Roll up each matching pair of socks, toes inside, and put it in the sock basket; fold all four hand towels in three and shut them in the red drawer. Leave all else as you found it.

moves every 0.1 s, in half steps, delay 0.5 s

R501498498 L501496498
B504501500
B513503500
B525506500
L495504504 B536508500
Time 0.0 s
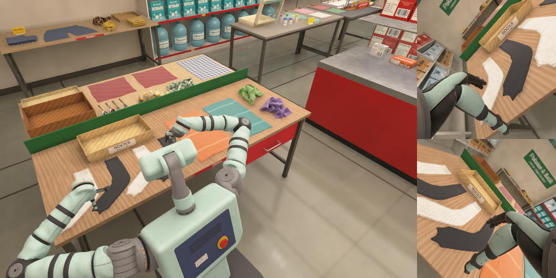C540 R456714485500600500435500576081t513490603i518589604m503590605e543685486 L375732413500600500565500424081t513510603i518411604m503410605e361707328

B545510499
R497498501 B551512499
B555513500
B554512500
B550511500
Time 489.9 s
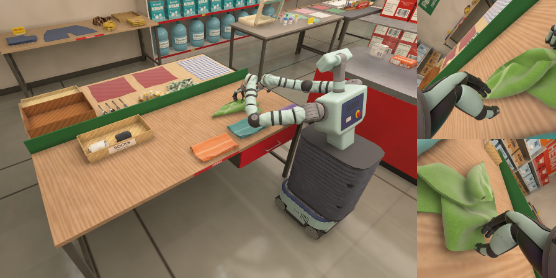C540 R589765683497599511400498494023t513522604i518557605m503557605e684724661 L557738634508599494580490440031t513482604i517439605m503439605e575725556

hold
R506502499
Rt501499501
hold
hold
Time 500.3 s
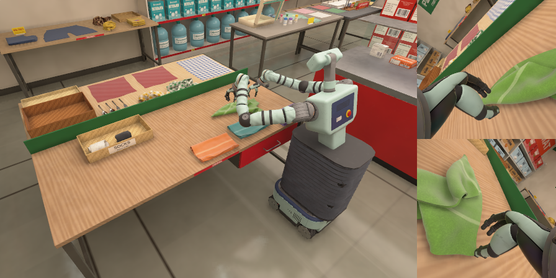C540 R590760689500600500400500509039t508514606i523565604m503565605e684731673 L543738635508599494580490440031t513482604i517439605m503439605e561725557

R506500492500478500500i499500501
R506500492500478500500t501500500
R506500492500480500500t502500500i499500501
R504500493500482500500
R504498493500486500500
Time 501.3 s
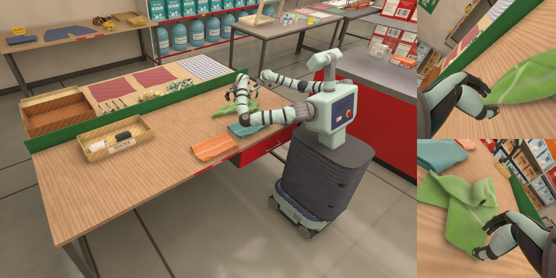C540 R591762685500600500405500470041t513513605i518566606m503566605e681730671 L544738635508599494580490440031t513482604i517439605m503439605e561725557

hold
R503496499
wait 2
R503498499
R501502498
R501506498
R501506498
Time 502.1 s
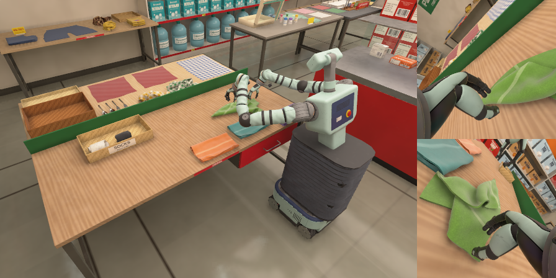C540 R591762685500600500406500465041t513513605i518566606m503566605e680729671 L544738635508599494580490440031t513482604i517439605m503439605e561725557

R501506498
hold
hold
hold
R503500499
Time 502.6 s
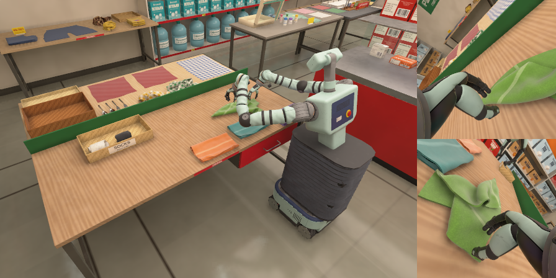C540 R591764685500600500406500465041t513513605i518566606m503566605e680729670 L544738635508599494580490440031t513482604i517439605m503439605e561725557

R503506499
R504510498
R504508498
R504502498
R504500498
hold
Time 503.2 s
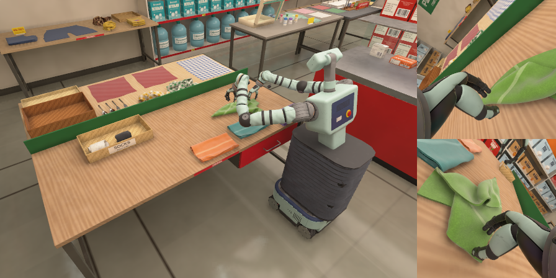C540 R591765685500600500406500465041t513513605i518566606m503566605e679729670 L544738635508600494580490440031t513482604i517439605m503439605e561725557

R504500498m500500501
Rt500501499i500500499
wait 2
Rt500505500i500495500m500495500
hold
R506500499
Rt500504500i500496500m500495500
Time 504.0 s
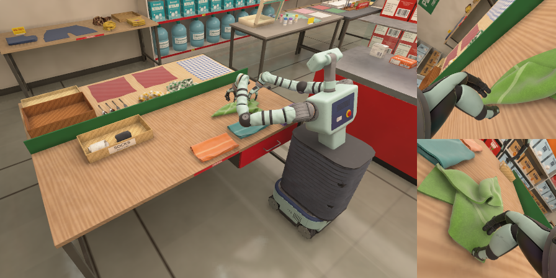C540 R590767685500600500406500465040t513513604i518565605m503565605e679730669 L544738635508599494580490440031t513482604i517439605m503439605e561725557

Ri500496500m500495500
Rt500504500
Ri500496500m500496500
Rt500504500i500496500m500496500
Rt500504500m500496500
Rt500504500i500496500m500496500
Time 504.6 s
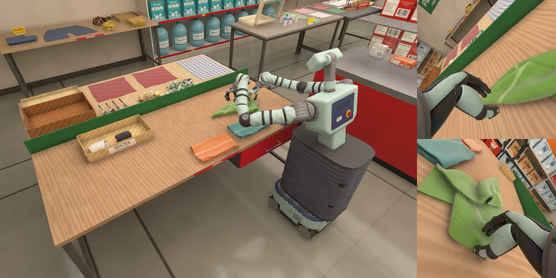C540 R590767685500600500406500465031t513517604i518561605m503561605e679730669 L544738635508600494580490440031t513482604i517439605m503439605e561725557

Rt500504500i500496500m500496500
Rt500504500i500496500m500496500
R504502501t500504500i500496500m500496500
Rt500504500i500496500m500496500
R506500499t500505500i500496500m500496501
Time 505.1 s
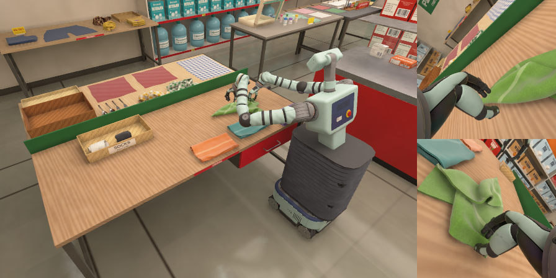C540 R590767685500600500406500465021t513522604i518556605m503555605e679730669 L544738635508600494580490440031t513482604i517439605m503439605e561725557

Rt500505500i500495500m500496501
Rt500506500i500495500m500495500
Rt500507500i500494500m500494500
Rt499508499i500493499m501494499
R504500501t499503498i500492498m501499499
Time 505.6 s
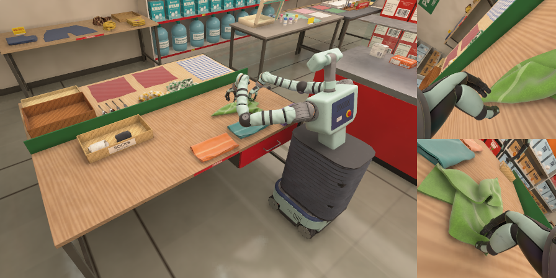C540 R590767685500600500406500465012t513526605i518551605m503549605e679730669 L544738635508600494580490440031t513482604i517439605m503439605e561725557

Ri500492498
Rt499503498
Rt501518495i498492497m500494498
Rt503530489i497486493m500490496
Rt504538482i497480489m501487494
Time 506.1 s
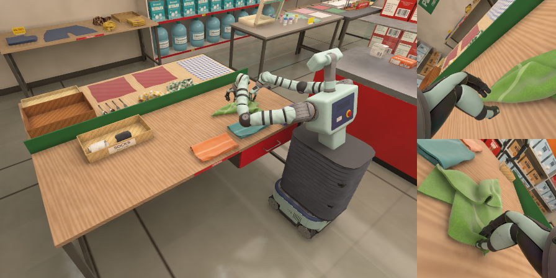C540 R590767685500600500406500465006t513528606i518547606m503546607e679730669 L544738635508600494580490440031t513482604i517439605m503439605e561725557

hold
hold
Ri497479488
R504500498
hold
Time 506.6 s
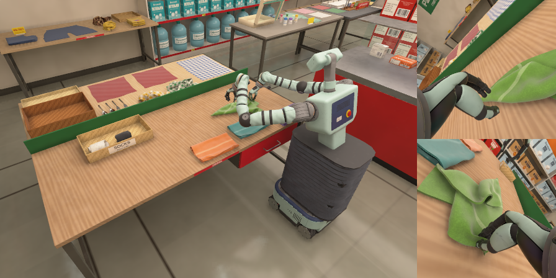C540 R590767685500600500406500465003t513529605i518543606m503545605e679730669 L544738635508600494580490440031t513482604i517439605m503439605e561725557

hold
hold
hold
hold
R503502499
hold
R504500498
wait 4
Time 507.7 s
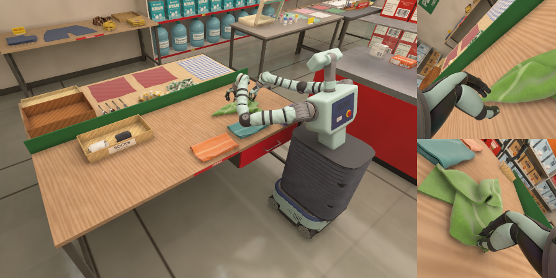C540 R590767685500600500406500465000t513531605i518544606m501543605e679730669 L544738635508600494580490440031t513482604i517439605m503439605e561725557

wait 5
R506498502 L512496503500496500500t500504500i500496500m500496500
R509492504500502500500 L523496506500492500500
R513486506 L534496511500490500500
R517480507500502500500t504534482 L543498515500486500500
R519476511500504500500 L552498516500484500500
R521476512 L556500517500482500500
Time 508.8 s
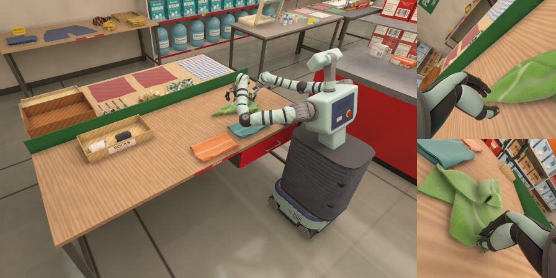C540 R590767685500600500406500465000t513531605i518544606m501543605e679730669 L544738635508600494580490440031t513482604i517439605m503439605e561725557

R521480512500504500500 L558500515500480500500
R523484513500504500500i497477488 L558502515500480500500
R523488513499504502500 L558502515500480500500
R523490516500504500500 L557504512502478501500
R523490516500506500500 L558506510502478501500e505456535
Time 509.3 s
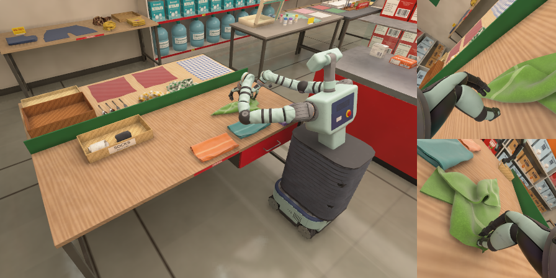C540 R593764687500600500405500467000t513532605i518544606m501543605e682730672 L553738638508600495586490450038t512486604i517435605m503435605e561722561

R525492517500506500500 L557508509502478501500e507442536
R526492518500504500500m503489494 L558510508501478503500e512440542
R528494519500504500500 L558512508499476502500e518444548
R528494519500506500500 L558514508500476500500e524446550
R528494519500506500500 L560516507500478500500e535416552
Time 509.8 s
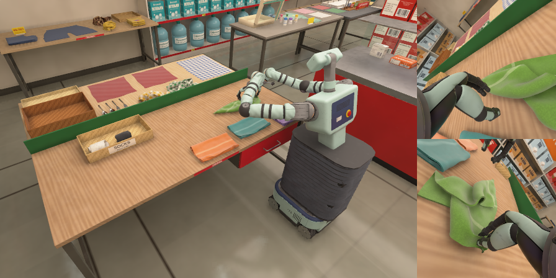C540 R598761691500600500404500471000t513531605i518544606m501543605e687731675 L568740643508600497594491468038t512486604i517435605m503435605e561714569

R526494518500504500500 L555516504500480500500e553376553
R525496517500504500500 L545516501501482503500e571370553
R519496511 L533508501501486503500e572402544
R514496507500502500500 L521504497500490500500e556438531
R508498503 L509502497500494500500e530470516
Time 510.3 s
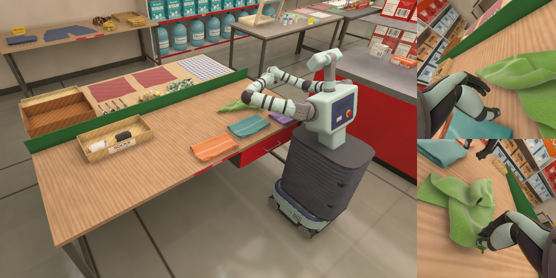C540 R605760697500600500403500476000t515531605i519544606m506544605e693733678 L583745645507600499599493489038t512486604i517435605m503435605e565697580

Le512492508
hold
R501496498
hold
hold
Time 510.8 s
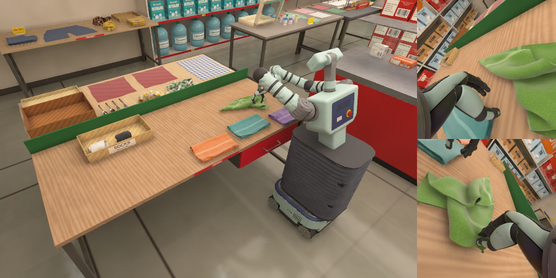C540 R610759701500600500402500479000t515531605i519544606m506544605e697734680 L594749646505600500600495505038t512486604i517435605m503435605e581668592

L499498497
R499496497
hold
hold
hold
R501496498498498503500 L508498503500498500500
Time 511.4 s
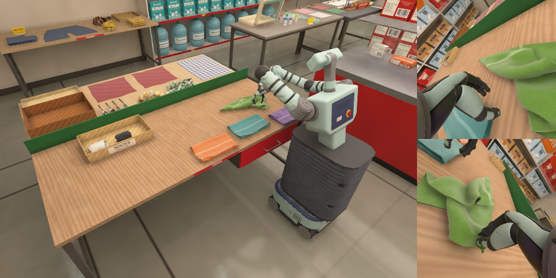C540 R610759701500600500402500479000t515531605i519544606m506544605e697734680 L594749646505600500600495505038t512486604i517435605m503435605e583666593

R503494499498496506500 L517498511e524492521
R503494499496494509500 L525498517501496503500e544482532
R504492501494494513500 L533498520499494504500e554484539
R504494501493492514500 L539500524501494503500e558490542
R503494499492490516500 L540502527501494503500e561494542
R501492498492488516500 L540504527501494503500e561500542
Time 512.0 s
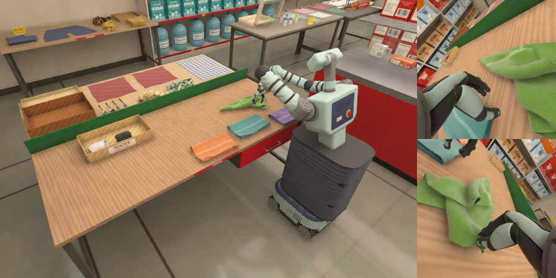C540 R610759701499600499402499479000t515531605i519544606m506544605e697734680 L595750647505600500600495506038t512486604i517435605m503435605e583667593

R501492498493488517500 L540506527501494503500e560508540
R503492499492488516500 L537504527501494503500e551512535
R503492499490488515500 L534508525501494503500e544520532
R500490500489486517500 L532512524500494500500e541520528
R498494499489484517500 L532516524500496500500
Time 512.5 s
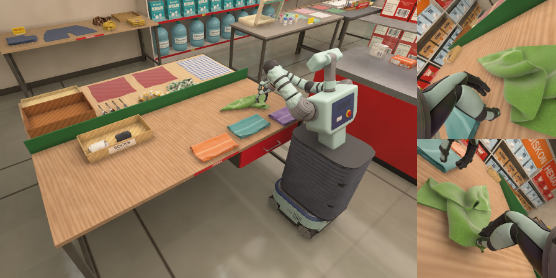C540 R610758702488599493405486472000t515531605i519544606m506544605e699736680 L603750653502600500599498511038t512486604i517435605m503435605e598661603

R498492499490486515500 L529516522502496501500
R501492498491488513500 L525516517501496498500
R502492497493490510500 L518512512501498498500
R499494497496492507500 L512508508
R499494497 L506504502
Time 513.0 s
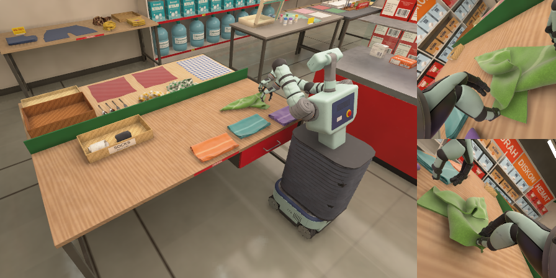C540 R610757702474595481412469463000t515532605i519544606m506544605e698737679 L613754661500600499599500517038t512486604i517435605m503435605e612664612

hold
L499496497500498500500
hold
hold
hold
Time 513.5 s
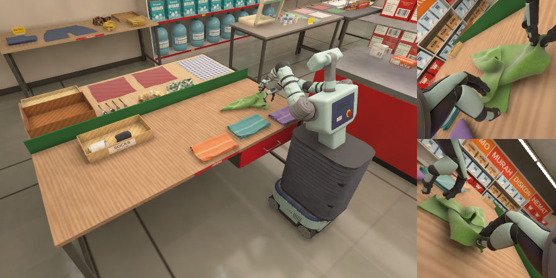C540 R609756702467590471421457456000t516532605i519545606m506544605e694734678 L619758666500600499598500520038t512486604i517435605m503435605e618669616

hold
hold
R502496494 L498496496
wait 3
L506500499502504501500
L511502498502508501500
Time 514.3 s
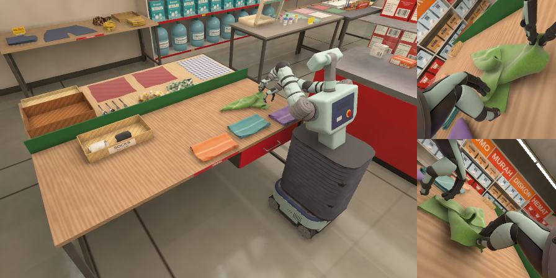C540 R609756702467590470421457456000t516532605i519545606m506544605e694734678 L619758667500600499598500521038t512486604i517435605m503435605e619670617

L516504498500510500500
L517506500500512500500
L511512498501512498500
L504516498501510498500
L501520498500506500500
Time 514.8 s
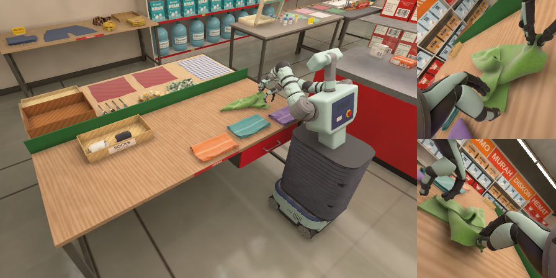C540 R609756702467590470421457456000t516532605i519545606m506544605e694734678 L620759667500600500598500519038t512486604i517435605m503435605e619669617

L499522497
L491516496
L483508496
L479502495
L475498495
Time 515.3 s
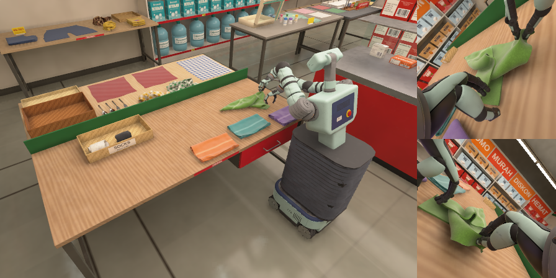C540 R609756702467590470421457456000t516532605i519545606m506544605e694734678 L622762667500600500600500509038t512486604i517435605m503435605e619671617

L476498496
L479498495
L483496496
L489496498
R502496497 L495496497
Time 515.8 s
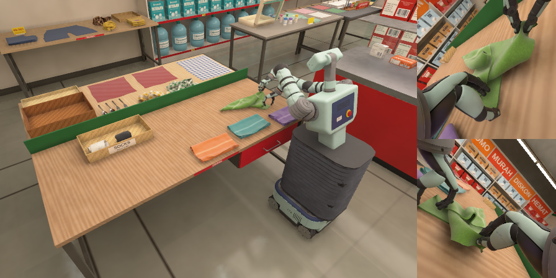C540 R609756702467590470421457456000t516532605i519545606m506544605e694734678 L619766667500600500600500508038t512486604i517435605m503435605e617674618

hold
hold
hold
L501500498
L501502498
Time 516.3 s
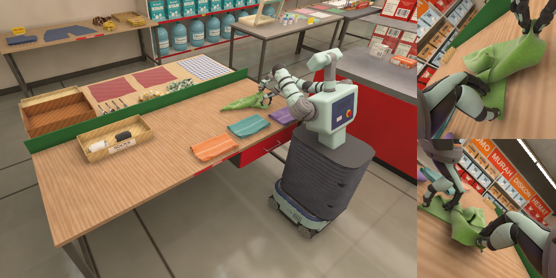C540 R609756702467590470421457456000t516532605i519545606m506544605e694734678 L614766666500600500600500508038t512486604i517435605m503435605e614673617

L501504498
L501506498
L499506497
L499504497
hold
Lm500500501
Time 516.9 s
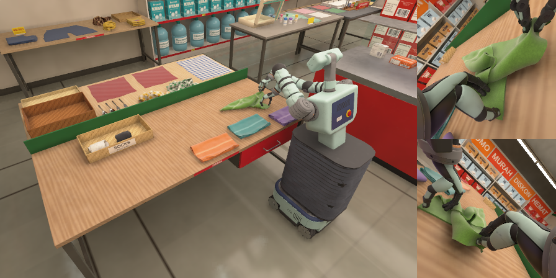C540 R609756702467590470421457456000t516532605i519545606m506544605e694734678 L614767666500600500600500508038t512486604i517435605m503435605e614674617

L501502498
Li501500501
Lt501500501
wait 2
Lt500495500i500507500m500505500
Lt500494500
L499502497m500506500
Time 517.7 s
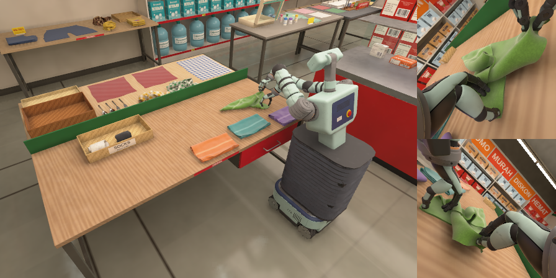C540 R609756702467590470421457456000t516532605i519545606m506544605e694734678 L614768666500600500600500508038t512486604i518435605m503435605e614675618

Lt500494500i500508500m500506500
Lt500494500i500508500m500505500
L501500498t500494500i500508500m500506500
Lt500494500i500509499m500506500
L501502498t500493499i500509499m500506500
Lt500493499i500508499m500506499
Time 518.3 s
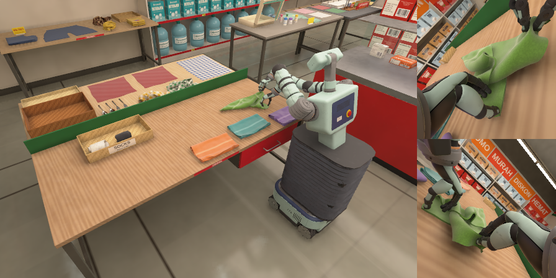C540 R609756702467590470421457456000t516532605i519545606m506544605e694734678 L614768666500600500600500508029t512482605i518441606m503440605e614674617

Lt501493500i500507500m500506500
Li500507499m500505500
Lt500494500i500507499m500505500
Lt500492499i500507498m500506500
Lt500491499m500506499
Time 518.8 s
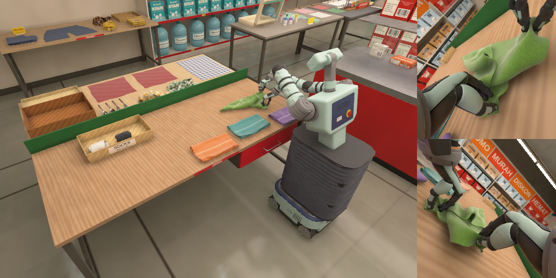C540 R609756702467590470421457456000t516532605i519545606m506544605e694734678 L614767666500600500600500508012t512474605i518452606m503449606e614674617

Lt500496499i499503499m500506499
L499500497t500495498i499503499
Lt502482494i498511496m501506497
Lt503470487i497518491m501509495
Lt505463481i496522487m501512493
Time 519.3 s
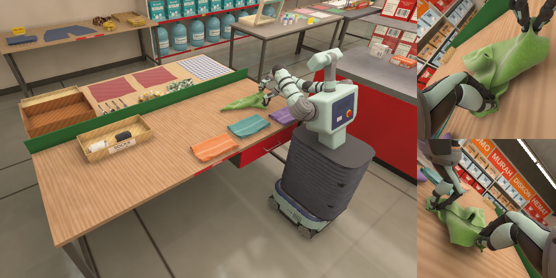C540 R609756702467590470421457456000t516532605i519545606m506544605e694734678 L614767666500600500600500508002t512471606i519458605m503455606e614674617

L501502496i496518489
Lt506473484m501508495
L501500498
L501502498
L499502497t506475485
L499502497
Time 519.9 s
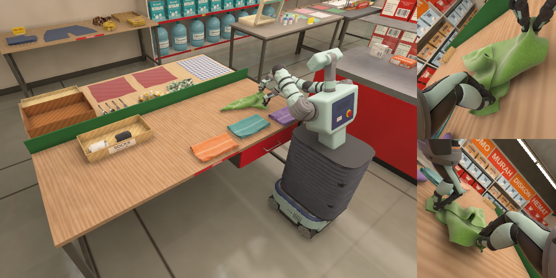C540 R609756702467590470421457456000t516532605i519545606m506544605e694734678 L614767666500600500600500508000t511460603i518464603m504460604e614674617

hold
L499504497
hold
hold
hold
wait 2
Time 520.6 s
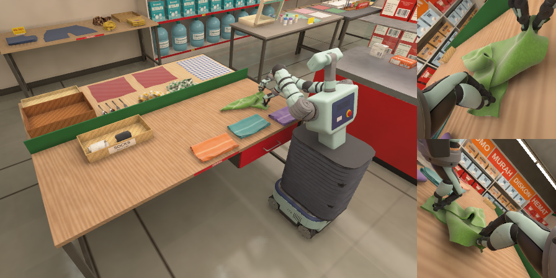C540 R609756702467590470421457456000t516532605i519545606m506544605e694734678 L614768666500600500600500508000t511459602i518465603m502461603e614675618

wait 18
R498496499500502500500
R496496499503506499500
R492494502504510501500
R489494505504512501500
R487494505506516499500
R485494504508516498500
R484494506507516500500
R484494509507518500500
R483494508507518500500
